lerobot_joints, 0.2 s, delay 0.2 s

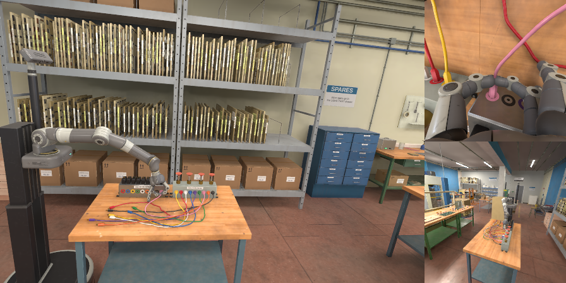R joints 17 79 38 61 135 -49 43, 819 17 50, 24 -2 -97, -97 -2 -24, 0, tips 0 -12 158, 30 95 176, 0 7 160, -30 103 174. Torso joints 979. Base. Camera 857 -1676 925, 19 95 -24, 98 -17 8
{"j1.pos": 16.9, "j2.pos": 78.9, "j3.pos": 37.6, "j4.pos": 61.1, "j5.pos": 135.2, "j6.pos": -49.0, "j7.pos": 43.0, "grip.pos": 0, "thumb_x.pos": 0.0, "thumb_y.pos": -11.9, "thumb_z.pos": 157.9, "index_x.pos": 30.3, "index_y.pos": 94.7, "index_z.pos": 176.3, "middle_x.pos": 0.0, "middle_y.pos": 6.7, "middle_z.pos": 160.2, "ring_x.pos": -30.3, "ring_y.pos": 102.6, "ring_z.pos": 173.6, "t1.pos": 978.9, "forward.pos": 0.0, "left.pos": 0.0, "turn_left.pos": 0.0}

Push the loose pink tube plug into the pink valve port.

{"j1.pos": 16.7, "j2.pos": 78.8, "j3.pos": 37.3, "j4.pos": 60.9, "j5.pos": 135.2, "j6.pos": -49.4, "j7.pos": 43.6, "grip.pos": 0, "thumb_x.pos": 0.0, "thumb_y.pos": 0.2, "thumb_z.pos": 150.4, "index_x.pos": 30.3, "index_y.pos": 94.0, "index_z.pos": 176.2, "middle_x.pos": 0.0, "middle_y.pos": -12.8, "middle_z.pos": 147.1, "ring_x.pos": -30.3, "ring_y.pos": 107.1, "ring_z.pos": 170.6, "t1.pos": 979.0, "forward.pos": -0.1, "left.pos": 0.0, "turn_left.pos": -0.1}
